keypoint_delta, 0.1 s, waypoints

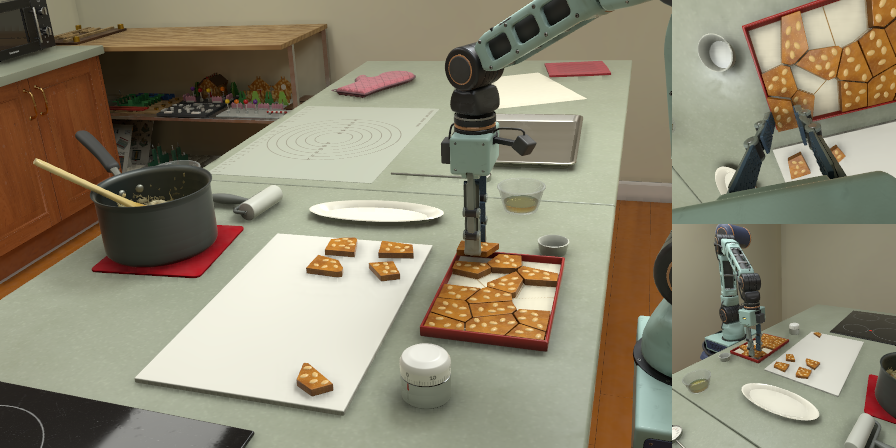R 188 520 1120, 0 100 0, -35 0 -94, 35. Base. Camera 574, -3 39 92, 100 8 0

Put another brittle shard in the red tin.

R499501500500501496503501504 B500500500
